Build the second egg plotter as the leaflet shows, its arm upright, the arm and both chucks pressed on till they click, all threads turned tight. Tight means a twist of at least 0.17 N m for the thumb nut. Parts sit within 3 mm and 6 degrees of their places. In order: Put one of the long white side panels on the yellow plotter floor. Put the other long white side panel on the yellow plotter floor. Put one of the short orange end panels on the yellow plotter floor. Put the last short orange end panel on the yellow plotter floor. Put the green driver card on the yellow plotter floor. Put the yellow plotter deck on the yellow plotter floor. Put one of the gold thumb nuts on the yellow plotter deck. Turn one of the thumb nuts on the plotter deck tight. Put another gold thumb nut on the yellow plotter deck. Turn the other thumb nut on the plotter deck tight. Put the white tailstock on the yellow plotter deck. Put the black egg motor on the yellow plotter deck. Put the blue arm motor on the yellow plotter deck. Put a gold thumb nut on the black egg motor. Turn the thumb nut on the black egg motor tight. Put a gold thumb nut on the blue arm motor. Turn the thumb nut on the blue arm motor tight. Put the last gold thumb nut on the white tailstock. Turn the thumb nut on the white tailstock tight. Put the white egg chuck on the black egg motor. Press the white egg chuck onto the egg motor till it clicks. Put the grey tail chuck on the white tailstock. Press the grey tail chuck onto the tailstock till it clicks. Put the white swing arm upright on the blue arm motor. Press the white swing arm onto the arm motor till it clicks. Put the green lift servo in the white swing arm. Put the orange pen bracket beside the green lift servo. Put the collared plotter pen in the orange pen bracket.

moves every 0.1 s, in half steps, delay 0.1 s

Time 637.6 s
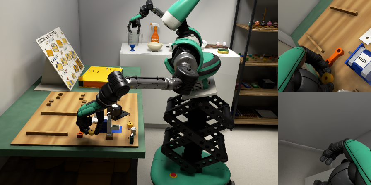C523 R495586743500600500407500538040t515519625i523574626m506574625r490540566l478539560e587583748 L463622451499600500596501474017t515470624i524438625m506437625r491459558l479460552e548590495

Lt501489497r499499499l500499499
L501496502m500507498
L501484502t501488496r500499499l500499499
L501466502m500507497
L500438509i499506498r500498499
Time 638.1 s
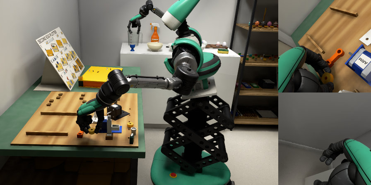C523 R495586743500600500407500538040t515519625i523574626m506574625r490540566l478539560e587583748 L463621452499600500596501473017t516470624i524438625m506438626r490458556l478458551e548590495

L503414519
L504406538t500487496
L506414558
L506430580e520512496
L508446596502500499500e525518496
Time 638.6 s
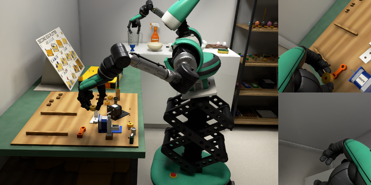C523 R495586743500600500407500538040t515519625i523574626m506574625r490540566l478539560e587583748 L464601461499600500596501473016t515470624i524439625m506438625r490457556l478458551e548588495

L507460607e528520497
Re500498500 L505468613e524518499
L507476616
L508480618
L508486618
